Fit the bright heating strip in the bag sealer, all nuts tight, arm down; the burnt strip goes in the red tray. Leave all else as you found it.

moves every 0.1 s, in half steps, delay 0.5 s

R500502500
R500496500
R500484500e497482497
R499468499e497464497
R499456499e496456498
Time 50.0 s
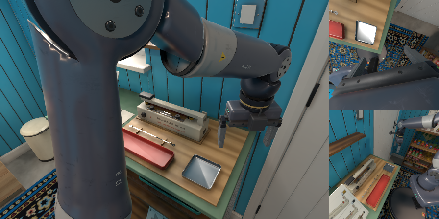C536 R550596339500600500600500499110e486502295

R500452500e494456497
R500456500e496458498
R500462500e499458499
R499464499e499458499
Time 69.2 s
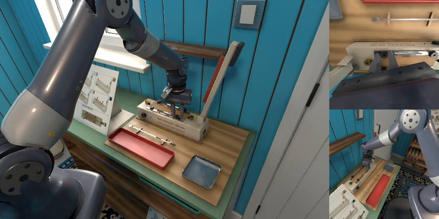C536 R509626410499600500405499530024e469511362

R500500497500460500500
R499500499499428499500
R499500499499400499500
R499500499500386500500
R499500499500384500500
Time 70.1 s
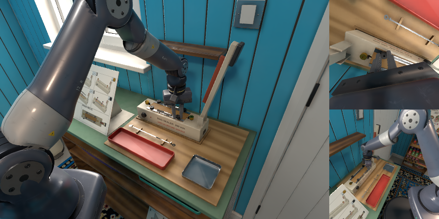C536 R509627410500600500405500467018e469511362

R499500499500384500500
R499500499500382500500
R499500499500382500500
R499500499500382500500
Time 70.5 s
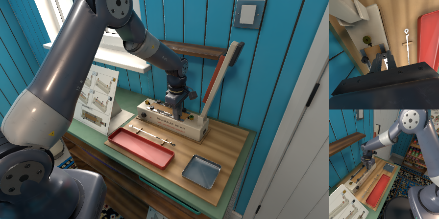C536 R509627410500600500465500406018e469511362

R499500499500384500500
R499500499500384500500
R499500499500384500500
R499500499500384500500
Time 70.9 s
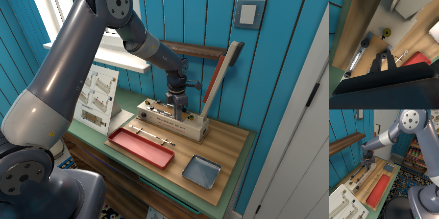C536 R509627410500600500551500414018e469511362

R499500499501384499500
R499500499501384499500
R499500499500384500500
R499500499499384499500
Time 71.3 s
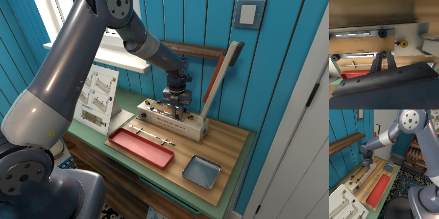C536 R509627410499600500599501486018e469511362

R500500497500384500500
R499500499500384500500
R499500499500386500500
R499500499500390500500
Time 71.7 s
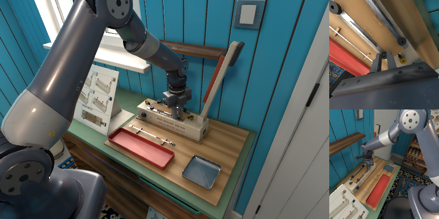C536 R509627410500600500573500568018e469511362

R499500499501432499500
R499500499501478499500
hold
R499500499500500500500
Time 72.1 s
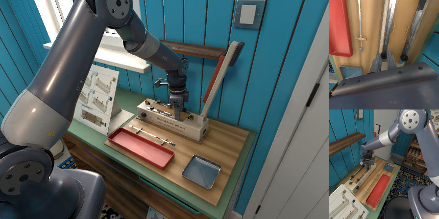C536 R509627410500600500494500600018e469511363

hold
hold
R499500499500518500510
R499500499500540500506
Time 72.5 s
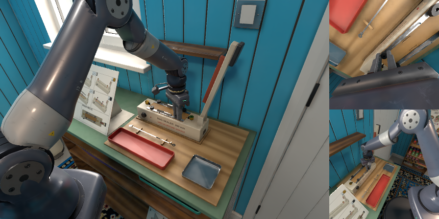C536 R509627410500600500454500589018e469511362

R500502497500572500500
R500502497500602500500
R499502499500614500500
R499500499500616500500
R499500499500616500500
R500502500500616500500
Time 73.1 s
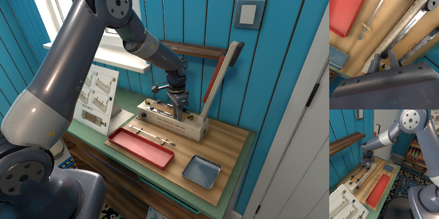C536 R509626410500600500475500597024e469511362

R500502500500614500500
R499502499500616500500
R499500499500616500500
R499500499500618500500
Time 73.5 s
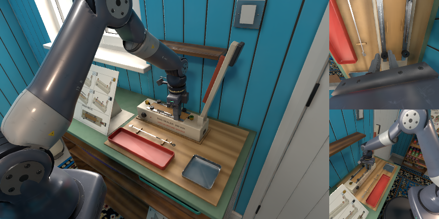C536 R509626410500600500557500582024e469511362

R500502497500616500500
R500502497501614499500
R499502499501616499500
R499500499500618500500
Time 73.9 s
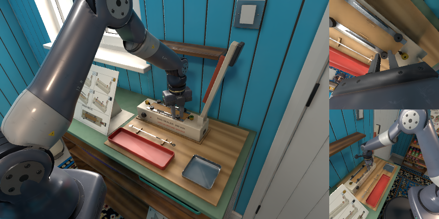C536 R509627410500600500600500507024e469511363

R499500499501618501500
R500502500501614501500
R500502500500614500500
R499502499500616500500
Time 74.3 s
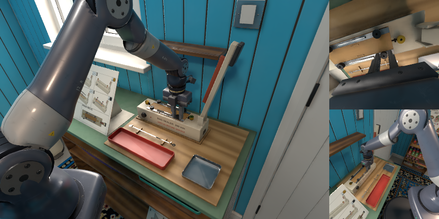C536 R509627410500600500569500428024e469511362

R499500499500616500500
R500500497500618500500
R499500499500616500500
R499502499500616500500
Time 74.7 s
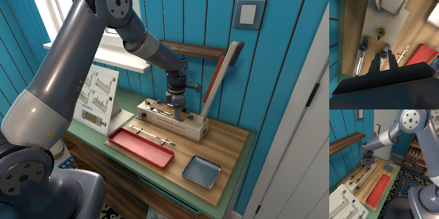C536 R509627410500600500487500401024e469511362

R499502499500616500500
R500502500500606500500
R500500500501566499500
R499500499501522499500
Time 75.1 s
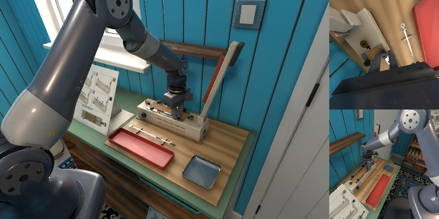C536 R509626410500600500414500448024e469511362

hold
hold
R500502497500482500492
R500502497500458500500
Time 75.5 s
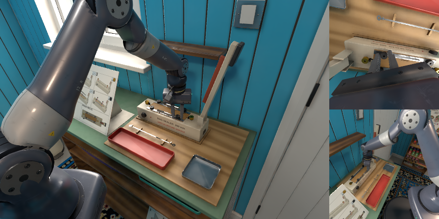C536 R509627410500600500403500526024e469511362

R499502499500426500500
R500500500499398499500
R499500499499386499500
R499500499500384500500
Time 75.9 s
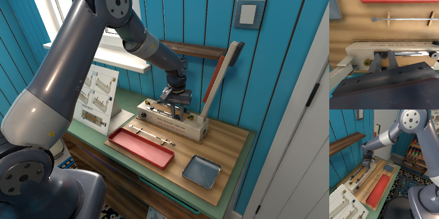C536 R509626410500600500404500529024e469511362

R499500499500384500500
R499500499500382500500
R499500499500384500500
R499502499500384500500
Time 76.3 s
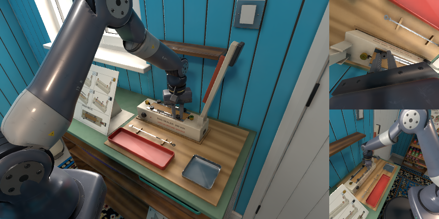C536 R509626410500600500406500467018e469511362

R499500499500384500500
R497500497499382501500
R497502497500384500500
R497502497500386500500
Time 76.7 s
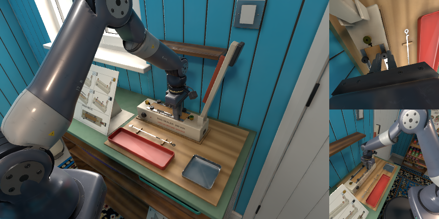C536 R509626410500600500466500406018e469511362

R499502499499384499500
R499502499499382499500
R499502499500382500500
R500502497500384500500
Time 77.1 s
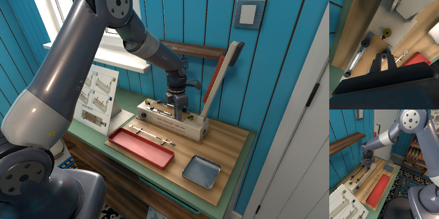C536 R509626410500600500552500415018e469511362

R500502497500384500500
R500500497499384499500
R500502497499384499500
R500502497500384500500
